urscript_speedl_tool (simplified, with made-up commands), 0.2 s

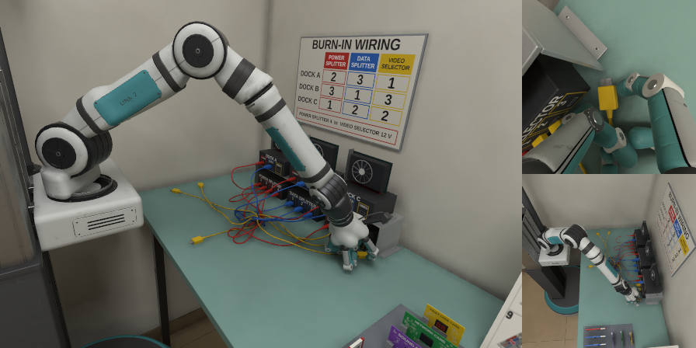R 301 489 694, 51 83 23, -76 56 -33, 39, tips 0 28 99, 25 -8 146, 16 22 108, -16 22 108, -25 -8 147. Base. Camera 1305, 2 36 93, 100 -6 0

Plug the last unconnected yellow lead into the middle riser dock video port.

speedl(in_tool([0.003, -0.007, 0.009, 0.02, 0.10, 0.10]), a=5)
rq_move(193)
set_thumb([0.000, 0.000, 0.000])
set_index([0.000, 0.000, 0.000])
set_middle([0.000, 0.000, 0.000])
set_ring([0.000, 0.000, 0.000])
set_little([0.000, 0.000, 0.000])
set_base([0.000, 0.000, 0.00])
